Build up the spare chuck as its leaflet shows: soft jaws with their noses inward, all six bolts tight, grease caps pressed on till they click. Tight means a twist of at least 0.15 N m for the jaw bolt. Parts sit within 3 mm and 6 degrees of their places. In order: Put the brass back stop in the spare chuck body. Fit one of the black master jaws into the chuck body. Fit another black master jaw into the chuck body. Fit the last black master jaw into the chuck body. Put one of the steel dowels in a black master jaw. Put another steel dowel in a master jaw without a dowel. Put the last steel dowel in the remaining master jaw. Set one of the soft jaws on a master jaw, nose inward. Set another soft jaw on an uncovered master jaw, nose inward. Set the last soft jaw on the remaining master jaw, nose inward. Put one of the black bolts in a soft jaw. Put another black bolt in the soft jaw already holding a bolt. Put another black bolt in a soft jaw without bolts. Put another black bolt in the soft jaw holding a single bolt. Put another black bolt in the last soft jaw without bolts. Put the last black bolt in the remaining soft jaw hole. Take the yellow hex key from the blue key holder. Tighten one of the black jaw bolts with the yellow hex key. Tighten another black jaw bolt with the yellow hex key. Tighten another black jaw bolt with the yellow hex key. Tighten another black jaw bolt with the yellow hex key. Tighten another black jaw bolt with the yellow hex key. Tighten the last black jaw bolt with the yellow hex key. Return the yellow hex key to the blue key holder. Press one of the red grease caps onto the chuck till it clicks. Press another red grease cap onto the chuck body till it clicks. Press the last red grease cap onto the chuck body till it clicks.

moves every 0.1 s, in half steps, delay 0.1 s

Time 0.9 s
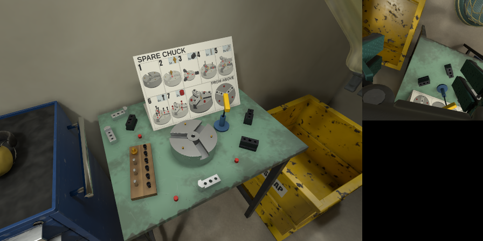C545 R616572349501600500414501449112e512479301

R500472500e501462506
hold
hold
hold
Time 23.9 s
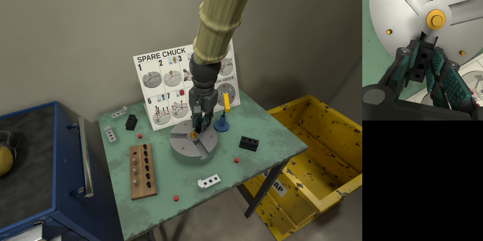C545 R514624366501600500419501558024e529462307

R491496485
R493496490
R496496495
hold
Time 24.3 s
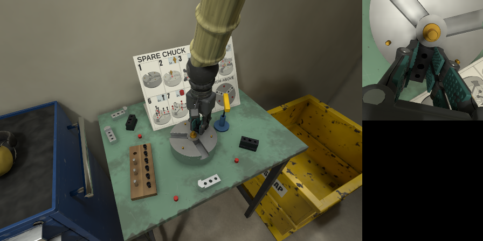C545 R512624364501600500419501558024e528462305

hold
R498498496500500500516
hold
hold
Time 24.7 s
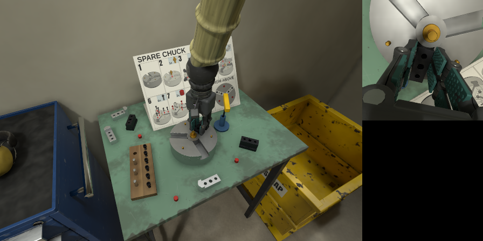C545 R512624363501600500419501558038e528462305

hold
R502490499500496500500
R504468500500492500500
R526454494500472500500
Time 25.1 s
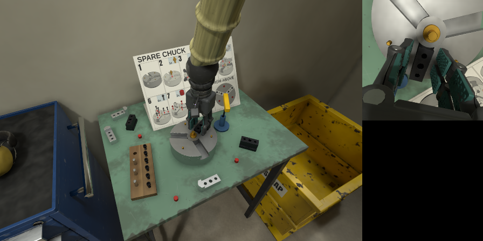C545 R512623363501600500417501556040e528461304

R560456487502444499500
R584472485500424500512
R586488486500416500500
R581500489499414498500
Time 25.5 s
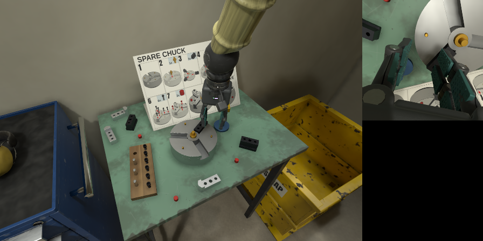C545 R526615361500600500401500515052e544453304

R576504487499412498500
R575510485499412498500
R577514486499414498500
R576526489502414499500
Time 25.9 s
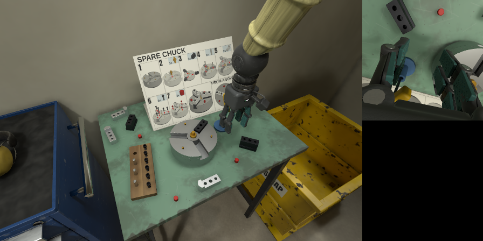C545 R543616358500600500413500451052e567450311

R576542487502414499500
R563552488499426498500
R536554492499448498500
R514540498501470497500
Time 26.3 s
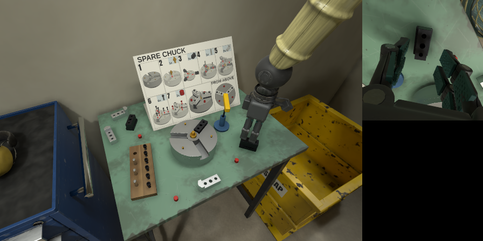C545 R557626355500600499455499411052e585455319

R503516496502488499500
R499500498
hold
R500500500
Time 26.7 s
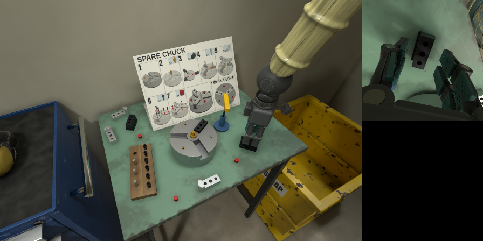C545 R558629355500600500463500407052e585458323

hold
hold
R497500499
hold
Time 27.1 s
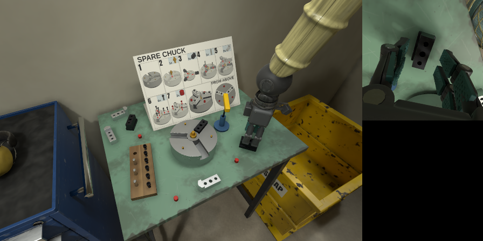C545 R558629355500600500463500407052e584458323

hold
hold
hold
R499518498499500498484
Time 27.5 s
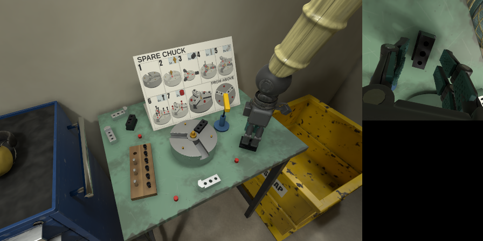C545 R558630355500600500463500407052e584458323

R499536498
R500534500
R500516500
hold
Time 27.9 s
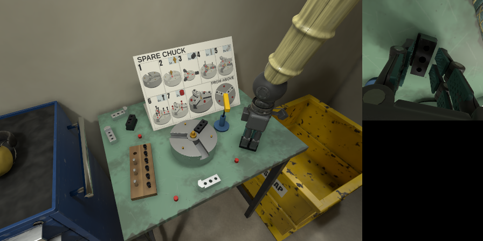C545 R558636355501600499463500407036e580462327

R499498498
R498500501500500500464
hold
hold
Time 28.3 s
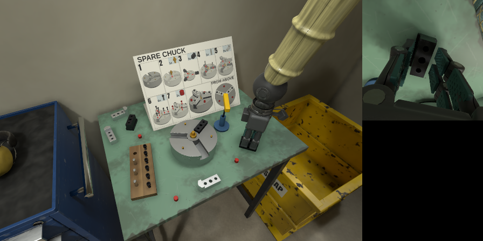C545 R558636355501600499463500407028e579462327

hold
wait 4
R502498499
hold
hold
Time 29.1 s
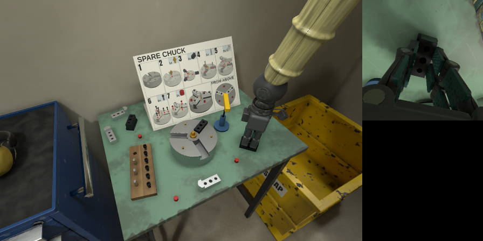C545 R558636355501600499463500407024e580462327

hold
R497474499
R496448500500498500500e542468467
R482422500500496500500
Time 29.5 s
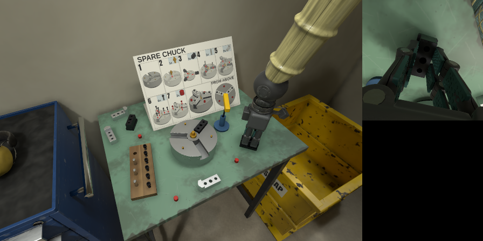C545 R558633355501600499463500407024e581461326

R466408498500492500500
R443410500500490500500
R426424502500490500500
R412444501500490500500
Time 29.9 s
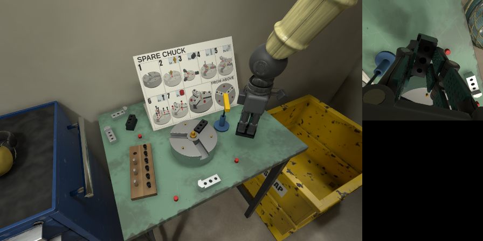C545 R549615355501600499469500405024e589452315

R402456504500488500500
R398468504500486500500
R395478503500486500500
R395486503500486500500
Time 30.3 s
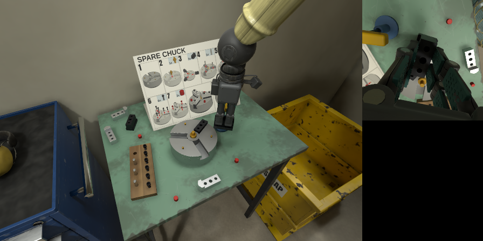C545 R528607356502600499478500402024e582449312

R395492503500486500500
R395496503501488502500
R393498502501488502500
R395502503501486502500
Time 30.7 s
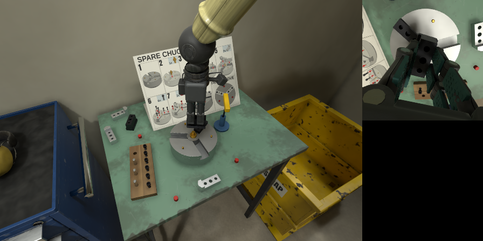C545 R506606357502600500487500401024e568453314

R395508503500486500500e439532522
R397516502500488500500
R403526501501490502500
R425548500501492502500
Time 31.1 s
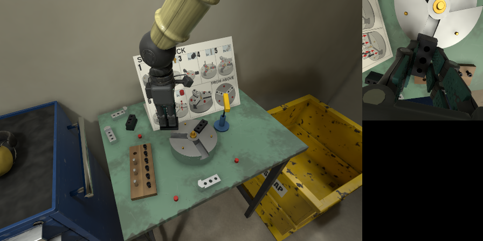C545 R483609358503600499497499400024e554459318

R451566499500492500500
R487564500500494500500
R513550499501496502500
R518524496
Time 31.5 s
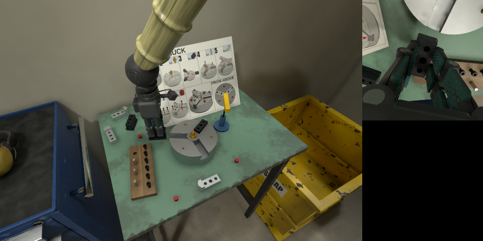C545 R474622358503600499502499400024e541469323

hold
R500496500
hold
hold
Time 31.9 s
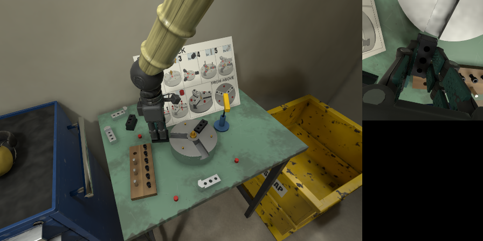C545 R476624357502600500503500400024e541470324

hold
R504496498
R508498498
R510498498501500502500
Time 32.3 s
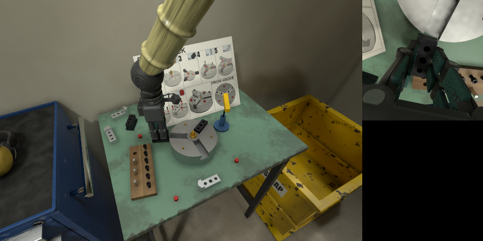C545 R477624357502600500503500400024e541470324

R507500497501502502500
R508502494499506498500
R509502496497512499500
R513500499498516501500
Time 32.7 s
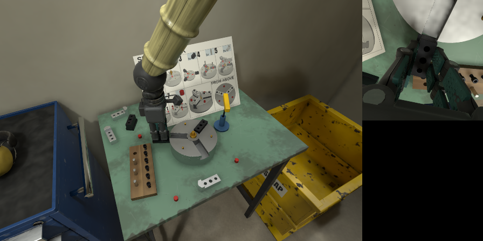C545 R477625357500600500500500400024e542470324

R513496500501514502500
R511494499500510500500
R504494500
hold
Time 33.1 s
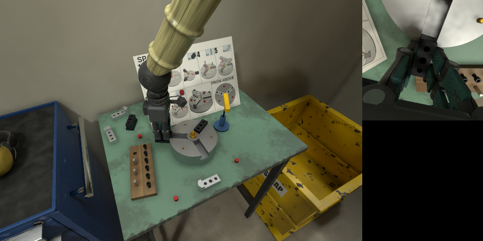C545 R480625357499600500491500400024e542469323

hold
R521496497
R540496495
R548494495
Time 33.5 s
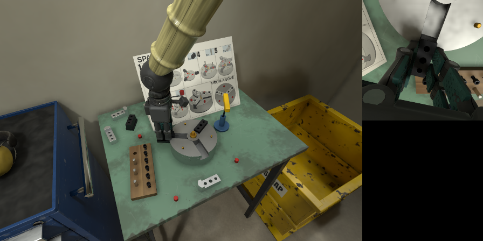C545 R482625357500600500491500400024e543468323

R550496494
R540496495
R531496495
R519496498
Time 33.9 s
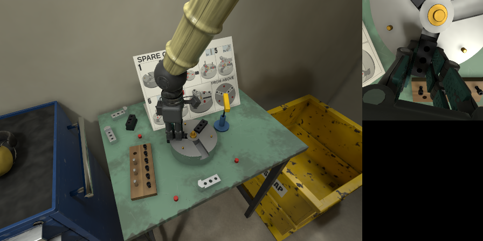C545 R491625356500600500491500400024e548466323

R513494499
hold
hold
R499496498
hold
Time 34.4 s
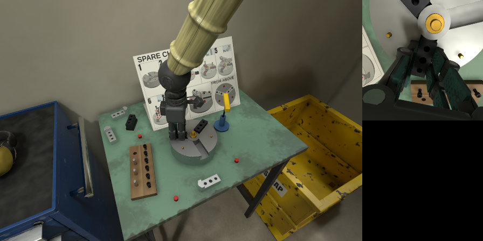C545 R493625356500600499491499400024e550465323

hold
hold
R502498499500500500516
hold
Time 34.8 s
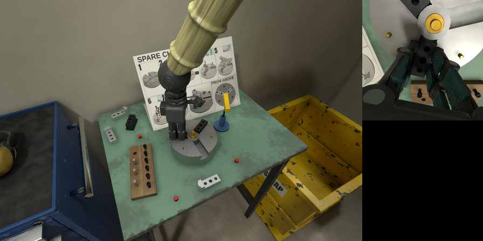C545 R493625356500600500491500400025e550465323

hold
hold
R497492499500498500500
R494470501500494500500
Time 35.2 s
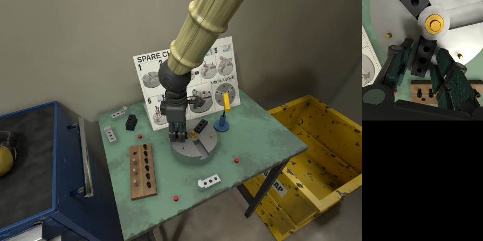C545 R493624356500600500491499400040e550465323

R477458507500484500500
R439466515502464499500
R405482524502444499512
R393498530499430498500
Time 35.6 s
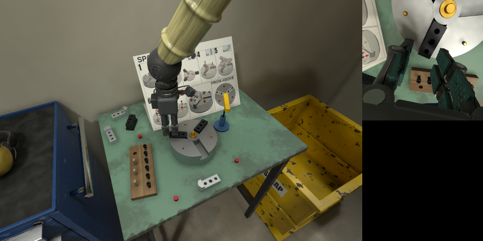C545 R484617358500600500511500401040e552464323

R395504536500422500500
R401506544501418502500
R405506556503414501500
R410506567503414501500
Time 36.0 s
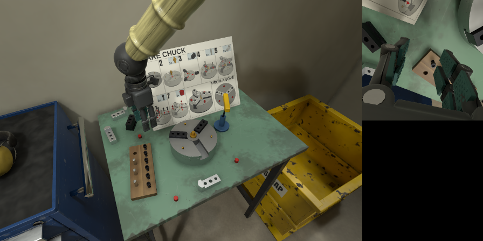C545 R462618367500600499565499424052e548479334

R417512572501420502500
R427524576500428500500
R444538570503438501500
R468550546503456501500
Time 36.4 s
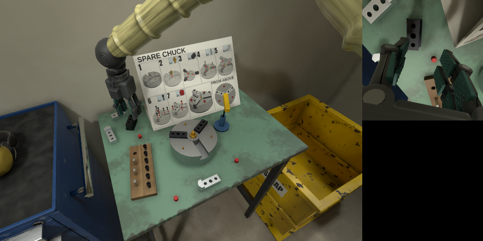C545 R445622383501600498596498472052e542499345

R490546525503474501500
R499524507
R501504502501498502500
hold
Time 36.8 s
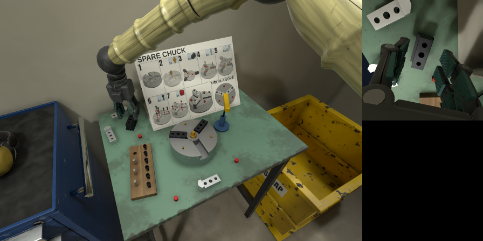C545 R442629388501600499599499489052e538510349

hold
R498512496501500502484
R497524493e498516505
R497530495
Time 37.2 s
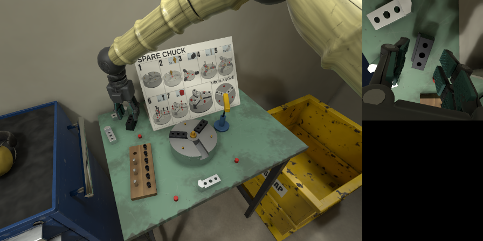C545 R442631387500600499599500489047e538510349

R499528498500500500500
R500520500
R499512498
hold
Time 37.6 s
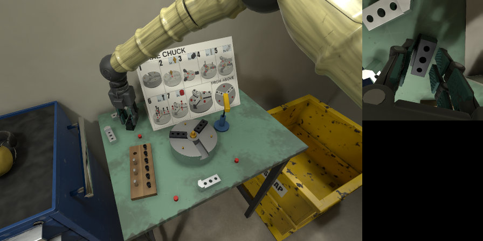C545 R442636387500600499599500489036e537514350

hold
R502500499500500500464
hold
hold
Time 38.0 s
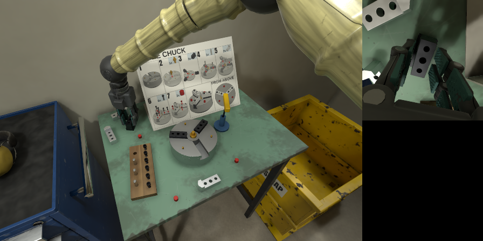C545 R442637387500600499599500489026e537514350

hold
hold
hold
R496474495500498500500
R495446489500496500500
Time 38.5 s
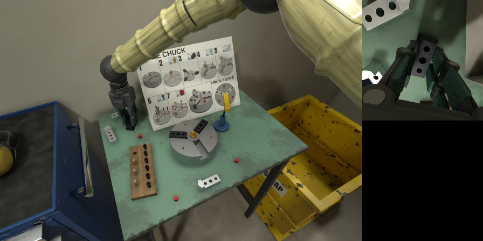C545 R442637387500600499599500489024e537514350

R510420473500492500500
R530410455500488500500
R553420442500484500500e566422489
R569442435500482500500e575430491
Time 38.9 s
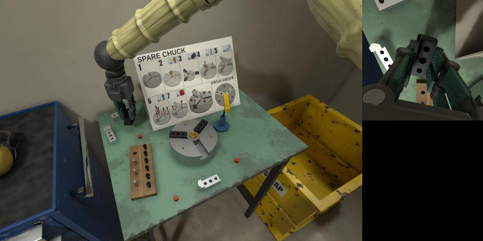C545 R445620380500600500600500496024e543503347

R581462431500482500500e578438492
R584472430499480498500e577444490
R586480429499480498500e575452489
R589486430499480498500
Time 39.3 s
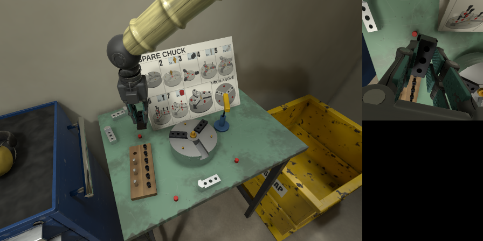C545 R463613365500600500599500511024e559489345

R589492432500478500500
R589494432500478500500
R591496431499478498500e574474488
R589498432499478498500e575478489
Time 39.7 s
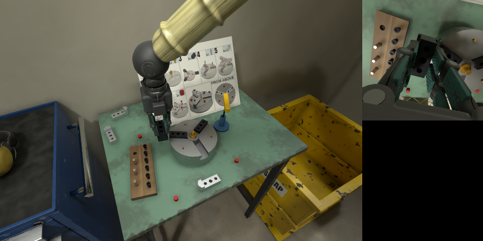C545 R482612350499600501596501526024e575479342

R592500433499478498500e571478487
R592502433499480498500e568478484
R590506433500482500500e567482482
R591512435499482498500e563488484
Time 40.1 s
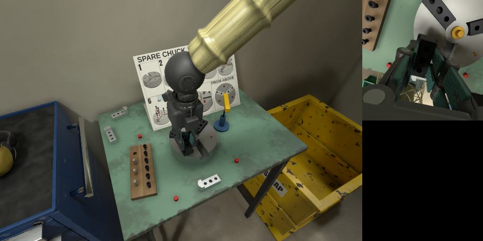C545 R502612336499600501591501541024e590474339

R588526443499484498500e553496491
R580540458499486498500e537504498
R546548485499490498500e508516512
R511546510500494500500e482526519
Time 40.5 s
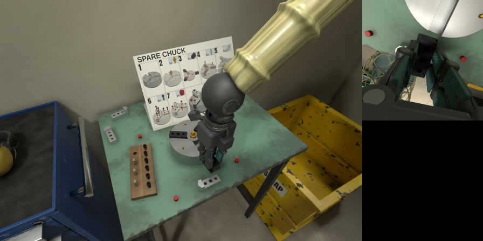C545 R519619326499600501586500551024e602473336

R496528515e483520515
Re495508504
hold
hold
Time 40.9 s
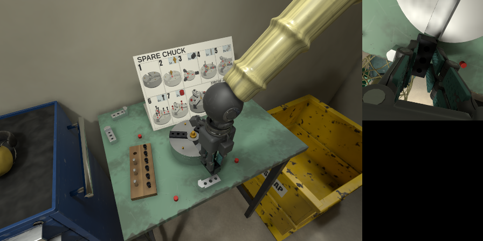C545 R520625328499600501585500552024e599476340

hold
R495496504
R496494506502500499500
R500496504
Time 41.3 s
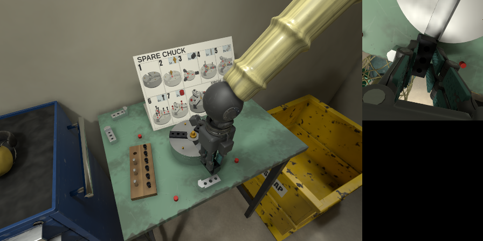C545 R519624328499600501585501552024e600476339

R501500506502504499500
R500500509500512500500
R499500512499516498500
R495498513499514498500
